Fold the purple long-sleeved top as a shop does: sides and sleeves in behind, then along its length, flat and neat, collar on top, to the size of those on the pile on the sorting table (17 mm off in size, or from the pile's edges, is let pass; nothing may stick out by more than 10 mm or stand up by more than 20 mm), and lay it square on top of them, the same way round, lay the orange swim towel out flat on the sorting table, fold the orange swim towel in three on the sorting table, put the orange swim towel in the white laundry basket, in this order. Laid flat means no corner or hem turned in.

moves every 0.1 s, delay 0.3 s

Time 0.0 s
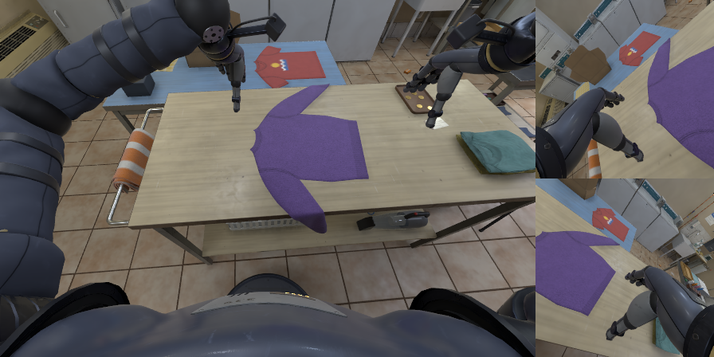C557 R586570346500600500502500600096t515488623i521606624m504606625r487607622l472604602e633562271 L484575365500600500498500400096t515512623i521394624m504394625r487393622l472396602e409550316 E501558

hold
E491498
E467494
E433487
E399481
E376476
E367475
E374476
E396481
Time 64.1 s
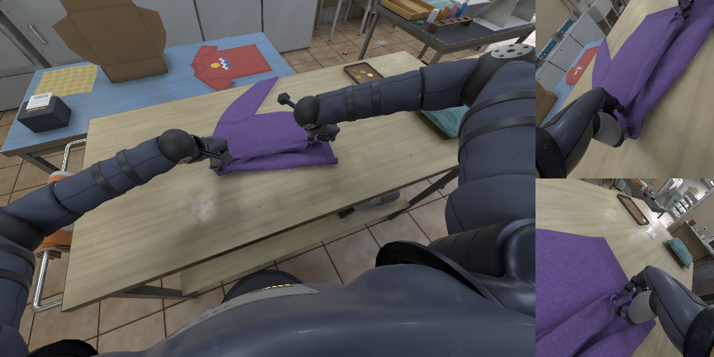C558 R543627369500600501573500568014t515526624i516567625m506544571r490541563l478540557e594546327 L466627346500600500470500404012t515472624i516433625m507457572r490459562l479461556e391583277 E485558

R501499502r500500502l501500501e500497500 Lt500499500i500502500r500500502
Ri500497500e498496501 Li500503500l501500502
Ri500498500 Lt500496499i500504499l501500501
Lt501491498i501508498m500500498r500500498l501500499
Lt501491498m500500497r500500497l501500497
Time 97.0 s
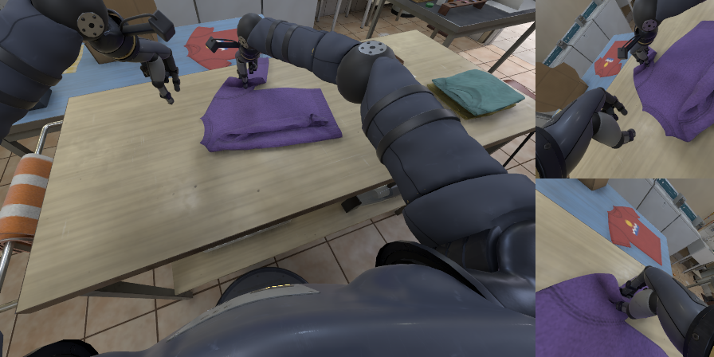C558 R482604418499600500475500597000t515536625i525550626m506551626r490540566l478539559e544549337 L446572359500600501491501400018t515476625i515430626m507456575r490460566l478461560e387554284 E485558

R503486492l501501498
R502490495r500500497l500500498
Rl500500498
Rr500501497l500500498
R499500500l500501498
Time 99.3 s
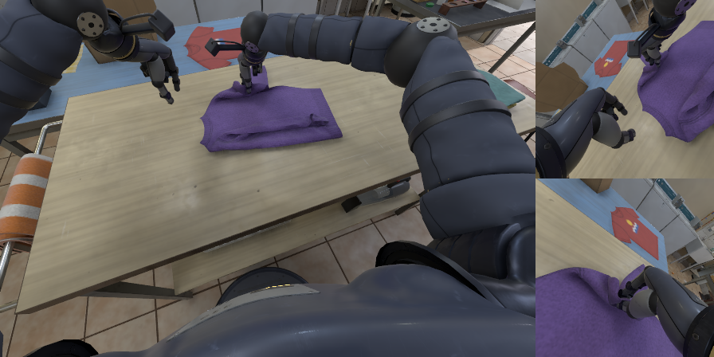C558 R487598400500600500475500597000t515538625i525548625m506551625r490543556l478542551e563541336 L446572359500600500491500400018t515476625i515430626m507456575r490460566l478461560e387554284 E485558

hold
hold
hold
hold
hold
hold
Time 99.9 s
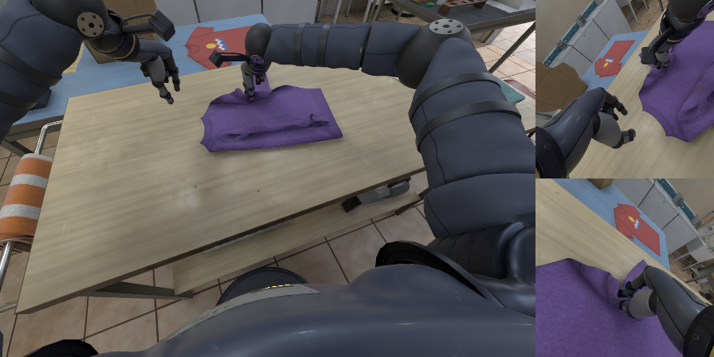C558 R488601395500600500475500597000t515538625i525548625m506551625r490543556l478542551e567541336 L446572359500600500491500400018t515476625i515430626m507456575r490460566l478461560e387554284 E485558

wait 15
R499500501i492482491m498482489
R499500502t504528487i496491496m499491494r500499502l500499501
Rt501502497i499510501m500509499r500499503l501499503
Rt500483500i499522501m500520500r500498508l501497506
Rt500479500i499522500m500522500r500498507l501498507
Rt500480501i499517499
Rt500492500m500506500r500500502
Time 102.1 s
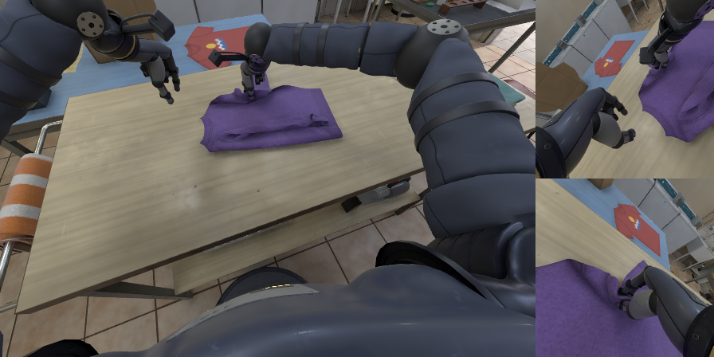C558 R488601396500600500475500597001t515539624i525554626m506556624r490542559l478541553e566541336 L446572359500600500491500400018t515476625i515430626m507456575r490460566l478461560e387554284 E485558

Rr500500502l500500501
Rt500501500
hold
hold
hold
hold
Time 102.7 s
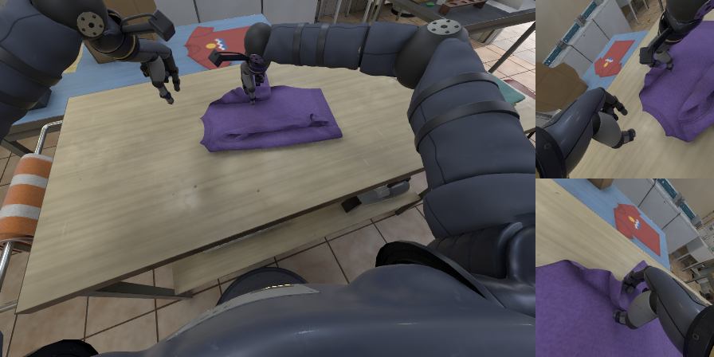C558 R488601396500600500475500597040t515520624i523574625m506574625r490540566l479539559e566541336 L446572359500600500491500400018t515476625i515430626m507456575r490460566l478461560e387554284 E485558

hold
R500489500
R500479500
R500472501
R501474502
R502481507
R504490513
R507496521e494499501
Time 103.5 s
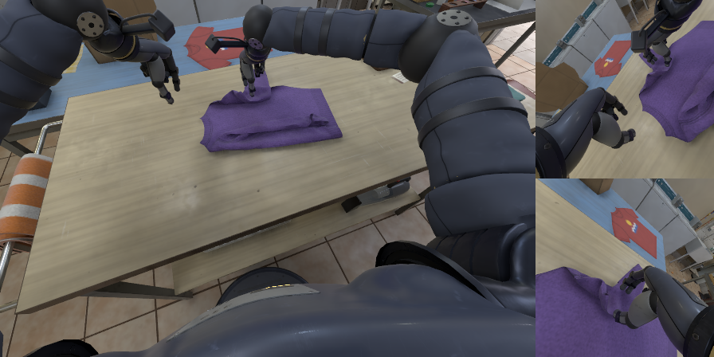C558 R488592396500600500475500597040t515520624i523574625m506574625r490540566l479539559e567538336 L446572359500600500491500400018t515476625i515430626m507456575r490460566l478461560e387554284 E485558

R510497530e491500501
R512497538
R513498541
R512499537
R509500528
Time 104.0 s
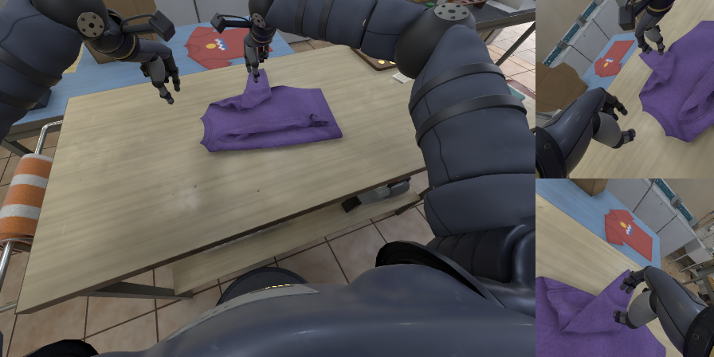C558 R491588405500600500475500597040t515520624i523574625m506574625r490540566l479539559e564537336 L446573359500600500491500400018t515476625i515430626m507456575r490460566l478461560e387554284 E485558

R505500515
hold
hold
hold
hold
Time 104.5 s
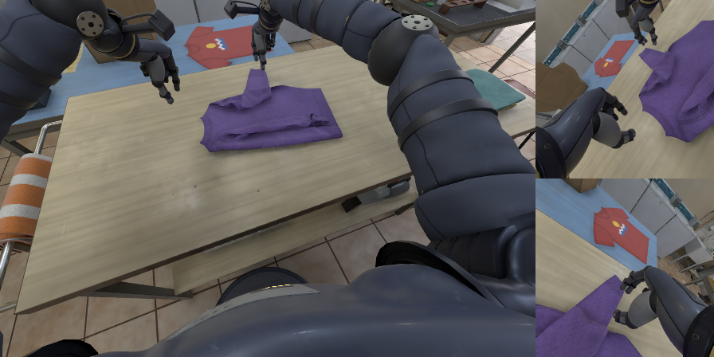C558 R496587422500600499475501597040t515520624i523574625m506574625r490540566l479539559e555540337 L446572359500600500491500400018t515476625i515430626m507456575r490460566l478461560e387554284 E485558

R502500500 L502500501 B500500501
R503500500 B500500504
R504500500 L503500501 B500500507
R505500500 L503500501500501500500 B500500509
R508500500500501500500 L505500502 B500500512
R511500500500502500500 L508499503500502500500 B500500514
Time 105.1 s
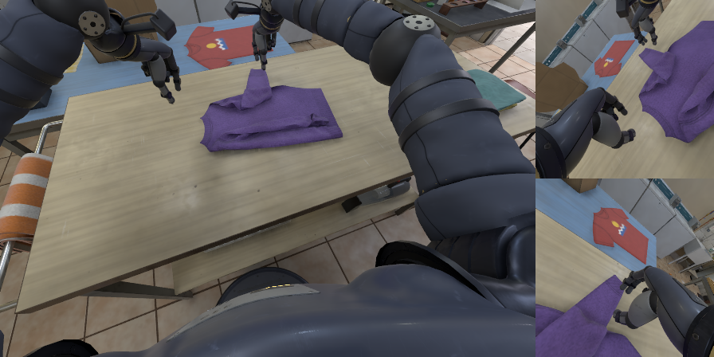C558 R497587422500600500475500597040t515520624i523574625m506574625r490540566l479539559e556540337 L446572359500600500491500400018t515476625i515430626m507456575r490460566l478461560e388554284 E485558

R514499500500502500500 L511499504500502500500 B500500516
R518499500500503500500 L512500505500503500500 B500500518
R521500500500503500500e517496498 L514500505500503500500 B500500520
R524500500500503500500 L516500506500503500500 B500500521
R526499499500504500500 L519500506500504500500 B500500522
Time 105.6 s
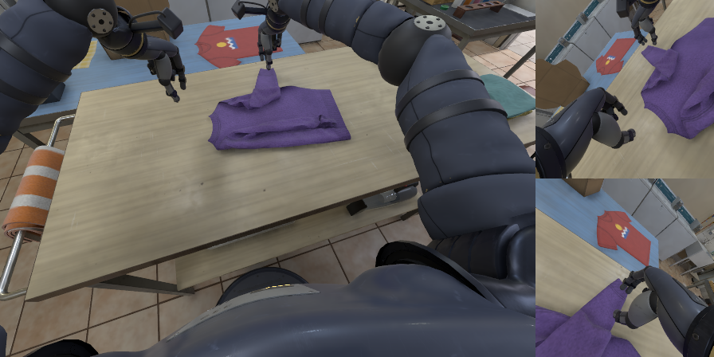C558 R501587422500600500476500597040t515520624i523574625m506574625r490540566l479539559e560540337 L449572361500600500488500401018t515476625i515430626m507456575r490460566l478461560e390554286 E485558

R528500498500504500500 L520500507500504500500 B500500523
R529500498500504500500 L521499507500504500500 B500500523
R530500498500504500500 L521500506500504500500 B500500524
R531500497499505500500 L522500506500505500500 B500500524
R531500497499505500500 L522500506501505500500 B500500524
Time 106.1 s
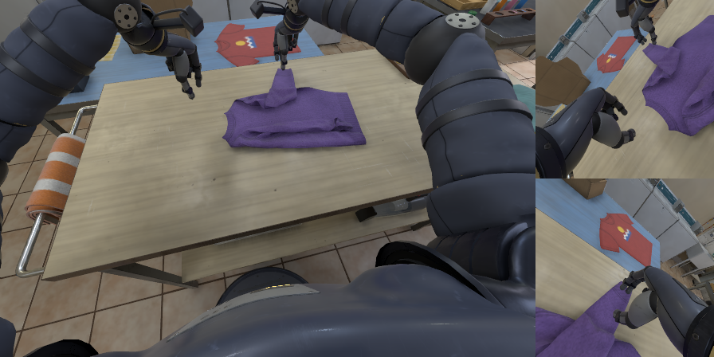C558 R513587421500600500483500598040t515520624i523574625m506574625r490540566l479539559e570539336 L458572364500600500482500402018t515476625i515430626m507456575r490460566l478461560e396554291 E485558

R531499496500505500500e522497493 L523500506501505500500 B500500522
R531500496500504500500e523495490 L523500505500504500500 B500500522
R531500495500504500500 L523499504500504500500 B500500521
R529500495500504500500 L522500504500504500500 B500500519
R527499495500504500500 L520500504500504500500 B500500517
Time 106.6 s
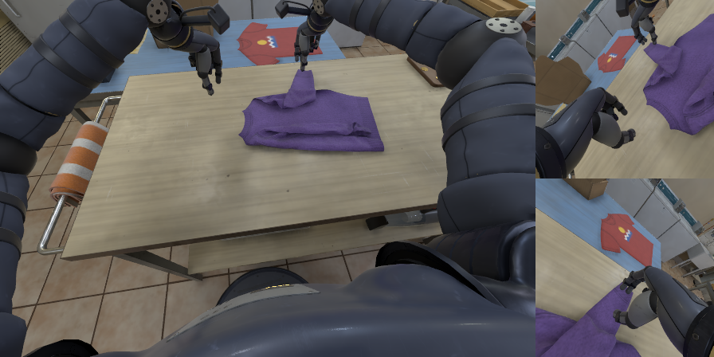C558 R531588420500600500492500600040t515520624i523574625m506574625r490540566l479539559e583539331 L470573367500600500473500404018t515476625i515430626m507456575r490460566l478461560e404553297 E485558

R526499495500504500500 L519500503500504500500e511496505 B500500515
R524500495500504500500 L517499502500504500500 B500500514
R521500495500503500500 L516499502501503499500 B500500511
R517500495499502500500 L514500502500502499500 B500500509
R515499496499502500500 L512501501500502500500 B500500506
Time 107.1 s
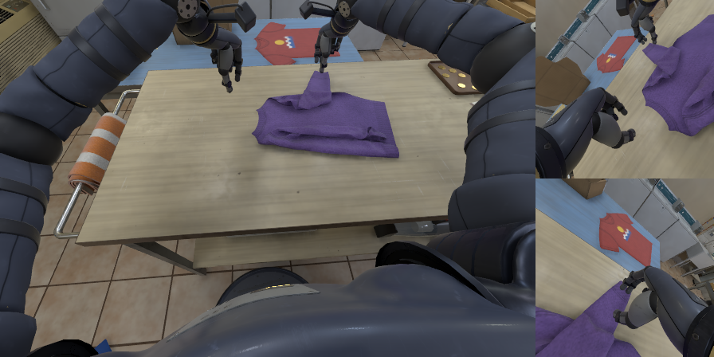C558 R546587417500600500499500600040t515520624i523574625m506574625r490540566l479539559e594539326 L482572370500600500466499406018t515476625i515430626m507456575r490460566l478461560e413552301 E485558

R512499497500502500500 L509500501500502500500
R509500497 L507500500
R507500498500501500500 L506499500500501500500
R505500499
R503500499500501500500 L502500501
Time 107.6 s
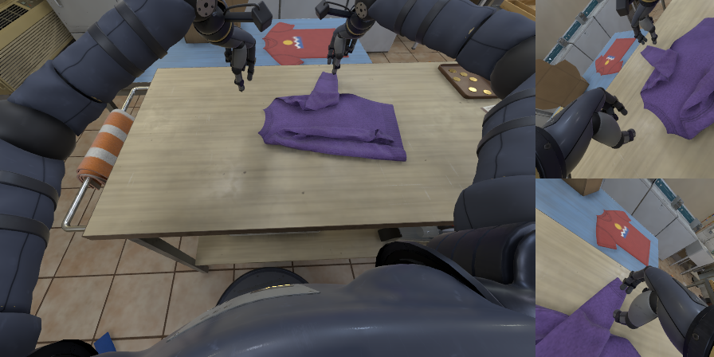C558 R556587415500600500504500600040t515520624i523574625m506574625r490540566l479539559e600539323 L489572370500600500462500408018t515476625i515430626m507456575r490460566l478461560e418551303 E485558

hold
hold
hold
R500501507500502500500t500502500m500499500
R501504514500504500500t501510498i500496499m500496499r500500498l500500499
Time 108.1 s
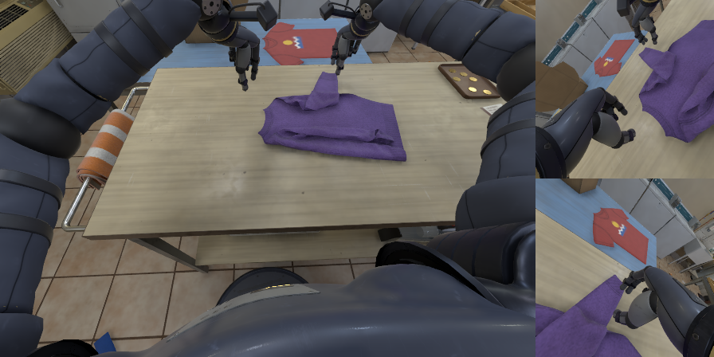C558 R558587414500600500506500600040t515520624i523574625m506574625r490540566l479539559e601539322 L490572371500600500461500408018t515476625i515430626m507456575r490460566l478461560e419551304 E485558

R501509520500506500500t500504500i500499500m500499500r500500499l500501500
R502512523500508500500t501511498i500495500m500495499r500500498l500501498
R502515523500508500500t500496501i500500501m500500501r500500501l500500501
R501517521501507499500
R501521515501506499500t499493501
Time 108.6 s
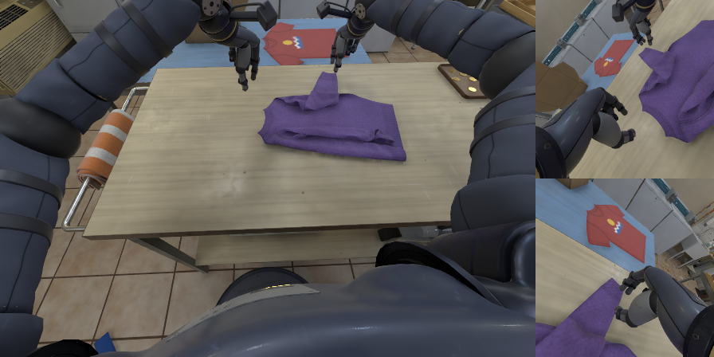C558 R559590421500600500512500599031t515526624i523572625m506572625r490540565l479539559e597540325 L490572371500600500461500408018t515476625i515430626m507456575r490460566l478461560e419551304 E485558

R501523510
R501520505500502500500
R500515502
R499507500
hold
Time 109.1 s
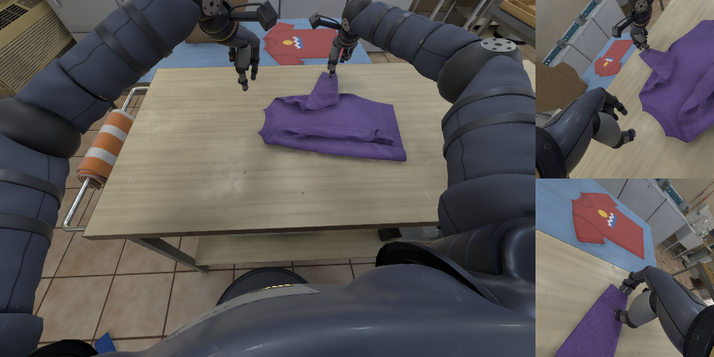C558 R559600429500600500522500598035t515522624i523572626m506572626r490540566l478539560e586545331 L490572371500600500461500408018t515476625i515430626m507456575r490460566l478461560e419551304 E485558

hold
hold
R500500500
R500501500
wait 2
R500501500
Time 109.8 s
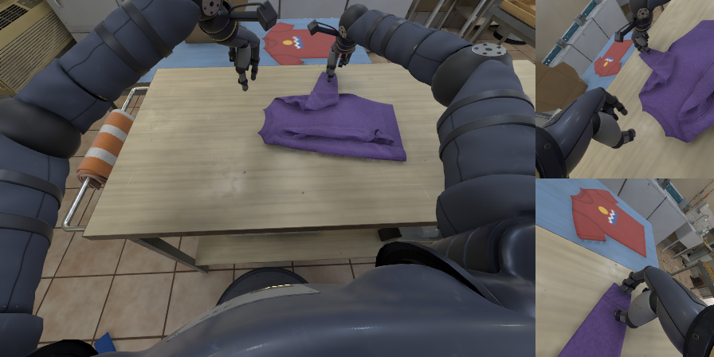C558 R559603430500600500523500597035t515522624i523572626m506572626r490540566l478539560e585547331 L490572371500600500461500408018t515476625i515430626m507456575r490460566l478461560e419551304 E485558

hold
R500501500
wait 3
Rt500506500i500495500m500495500
R500501499
Ri500494500m500494500
Rt500504500i500494500m500495500
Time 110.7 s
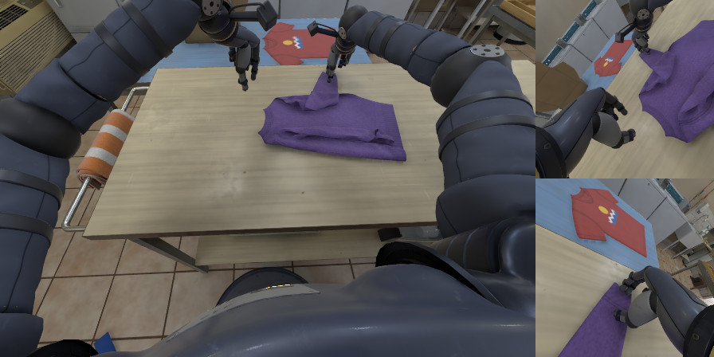C558 R559604430500600500523500597035t515522624i523572626m506572625r490540566l478539560e585548331 L490572371500600500461500408018t515476625i515430626m507456575r490460566l478461560e419551304 E485558

R500502500t500504500i500494500m500495500
Rt500504500i500494500m500495500
Rt500504500i500494500m500495500
Rt500504500i500494500m500495500
Rt500505500i500494500m500495500
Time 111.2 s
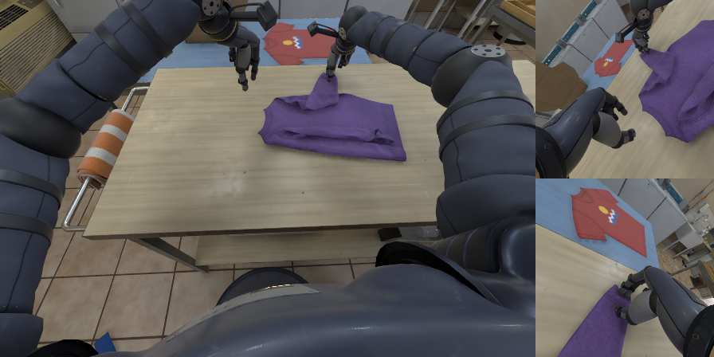C558 R559604430500600500523500597019t515529624i523563626m506564625r490540566l478539560e585548331 L490572371500600500461500408018t515476625i515430626m507456575r490460566l478461560e419551304 E485558

Rt500505500i500494500m500495500
Rt500505500i500494500m500495500
Rt500506500i500493499m500495500
Rt500506500i500493499m500494500
Rt500507499m500494499
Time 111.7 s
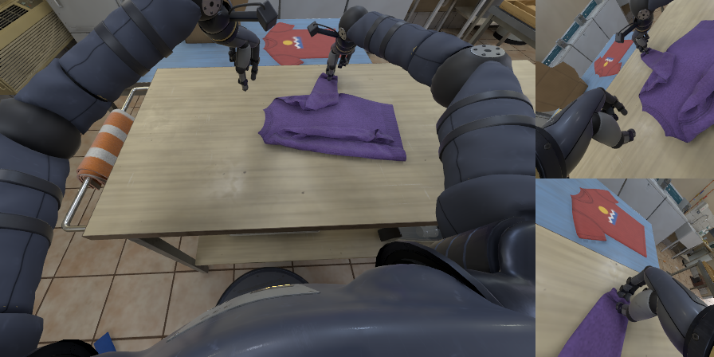C558 R559604430500600500523500597006t515535625i524555626m506556625r490540566l478539560e585548331 L490572371500600500461500408018t515476625i515430626m507456575r490460566l478461560e419551304 E485558

Ri499498499m500498499
R500502500t501519493i497492497m499493496r500500498l501500498
Rt503532485i495485494m498487492r500500497l501500497
R500501500t505541478i493480491m497482489
Rt506540478i495480490m498482489r500500497l501500497
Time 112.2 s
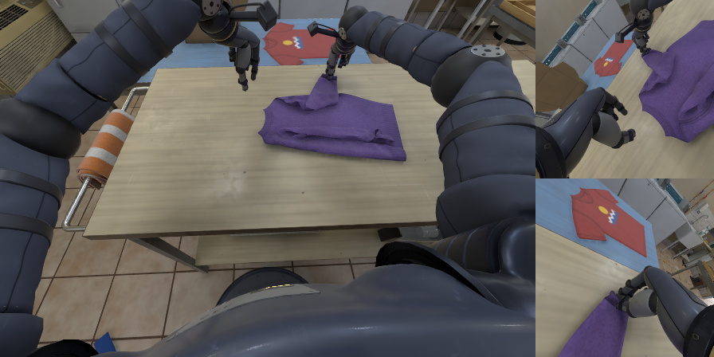C558 R559604430500600500523500597000t515537626i525550625m507551626r490540566l478539560e585548331 L490572371500600500461500408018t515476625i515430626m507456575r490460566l478461560e419551304 E485558

R500501499i496480490r500500497
R500502499l500500498
R500501499r500500497l500500498
R500501499m498482489l500500498
Rt506540479r500501497l500501498
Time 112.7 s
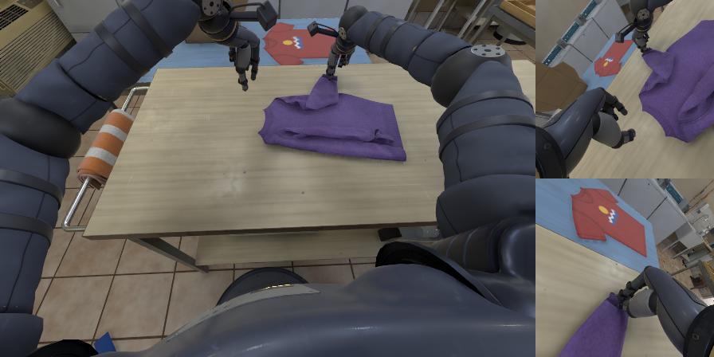C558 R559604429500600500523500597000t514539625i524548625m506551625r490540562l479539556e585548331 L490572371500600500461500408018t515476625i515430626m507456575r490460566l478461560e419551304 E485558

Rl500501498
R500501499t506540478i492482491
Rm497481489r499501498l500501499
R500501499l500501499
Rr499501499
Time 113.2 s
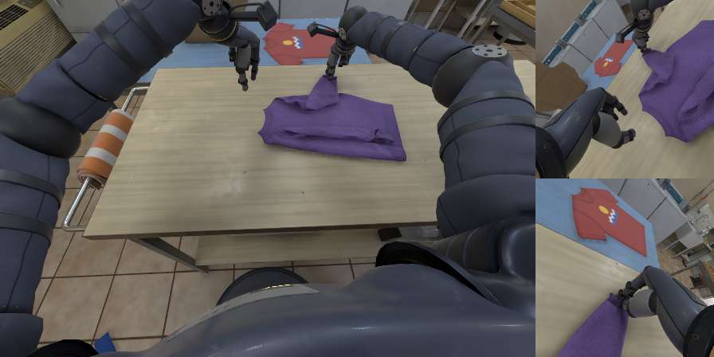C558 R559604429500600500523500597000t515539625i525548625m507551625r491541558l479540552e586548331 L490572371500600500461500408018t515476625i515430626m507456575r490460566l478461560e419551304 E485558

Rr500502499l500501499
R500501499
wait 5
R500496498500499500500
R501490495500497500500
R501484492500496500500
R501480489500495500500
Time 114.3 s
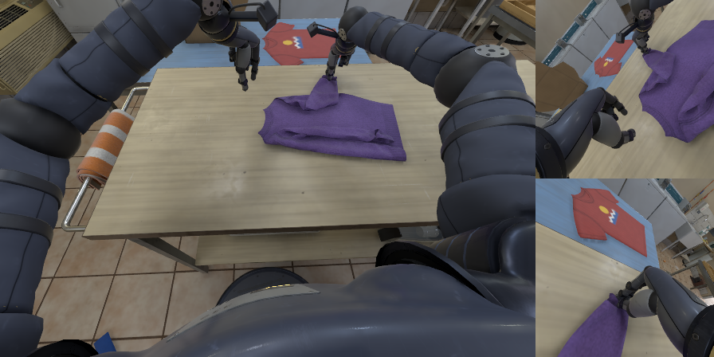C558 R559604429500600500523500597000t515539625i525547625m507551626r490543556l478542551e586548331 L490572371500600500461500408018t515476625i515430626m507456575r490460566l478461560e419551304 E485558

R501478488500493500500
R501478487500491501500
R501479487500490501500
R502480487500490500500
R502485489500492500500
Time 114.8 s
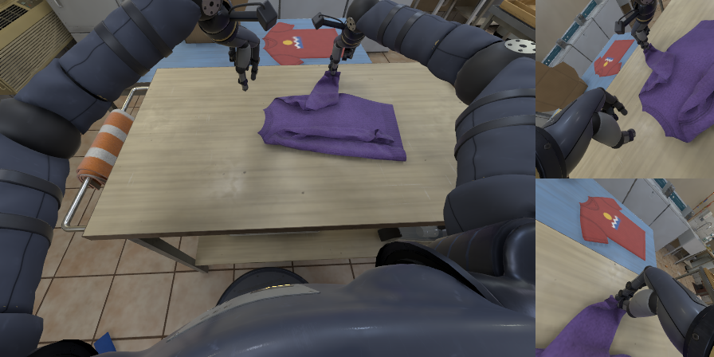C558 R559597425500600500516500599000t515539625i525547625m507551626r490543556l478542551e593544328 L490572371500600500461500408018t515476625i515430626m507456575r490460566l478461560e419551304 E485558

R501490492500495500500
R500494496500497500500
hold
hold
hold
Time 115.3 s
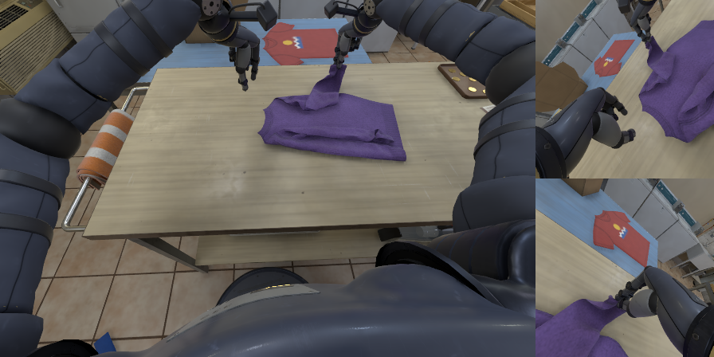C558 R560587418500600501500499600000t515539625i525547625m507551626r490543556l478542551e600542323 L490572371500600500461500408018t515476625i515430626m507456575r490460566l478461560e419551304 E485558

hold
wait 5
R500493494500497500500
R499486487500494500500
R500479481500491500500e514490489
R501476477499489500500
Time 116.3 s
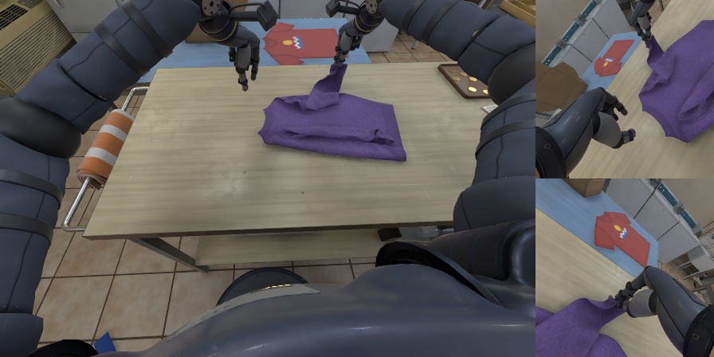C558 R560586418500600500498500600000t515539625i525547625m507551626r490543556l478542551e600542323 L490572371500600500461500408018t515476625i515430626m507456575r490460566l478461560e419551304 E485558

R501477475499487500500
R500481476499487500500
R501487477499487500500
R502492477500486500500
R504496477500485500500
